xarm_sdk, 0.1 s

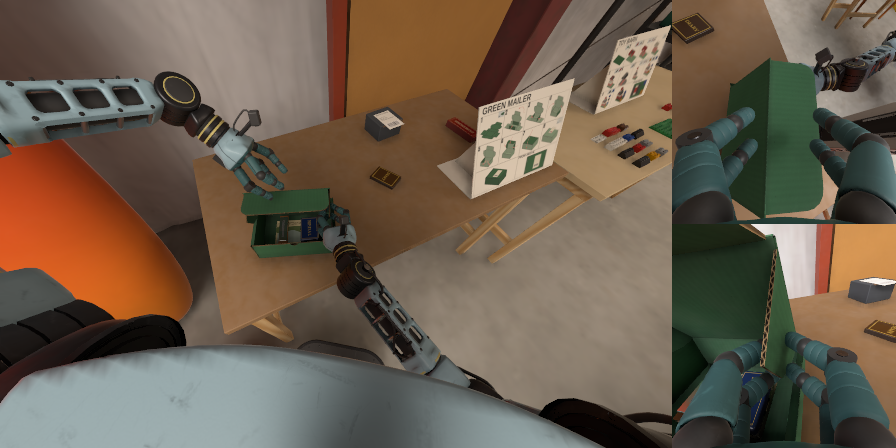R 486 96 116, 88 44 -17, 43 -90 -10, 0, tips 18 -7 131, 19 7 131, -19 8 131, -19 -6 130. L 452 213 256, -5 -67 -74, -93 -24 28, 56, tips 19 36 131, 19 -36 131, -19 -36 131, -19 36 131. Base. Head 10 57. Camera 121 13 633, 53 9 -84, 17 -98 0
right.set_servo_cartesian([485.7, 95.9, 116.1, -150.1, -78.4, -3.6])
right.set_gripper_position(0)
right.move_thumb(17.9, -6.5, 130.7)
right.move_index(18.6, 7.5, 130.7)
right.move_middle(-18.6, 8.2, 130.6)
right.move_ring(-18.6, -6.1, 130.4)
left.set_servo_cartesian([452.3, 212.8, 255.8, 159.4, -37.7, -62.8])
left.set_gripper_position(425)
left.move_thumb(18.8, 35.8, 130.9)
left.move_index(18.6, -36.2, 131.1)
left.move_middle(-18.6, -36.5, 130.9)
left.move_ring(-18.6, 36.0, 131.2)
base.move(0.0, 0.0, 0.0)
head.move(10.0, 57.0)

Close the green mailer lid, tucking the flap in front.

right.set_servo_cartesian([486.6, 96.2, 113.5, -151.1, -78.3, -2.5])
right.move_thumb(18.1, 5.5, 124.6)
right.move_index(19.6, -6.6, 124.5)
right.move_middle(-17.6, -4.0, 126.4)
right.move_ring(-17.6, 9.7, 121.5)
left.set_servo_cartesian([457.8, 195.0, 229.1, 159.5, -38.2, -62.4])
left.set_gripper_position(428)
left.move_thumb(18.8, 35.5, 130.9)
left.move_index(18.6, -36.3, 131.1)
left.move_middle(-18.6, -36.9, 130.9)
left.move_ring(-18.6, 36.3, 131.3)
base.move(-0.1, 0.1, 0.0)
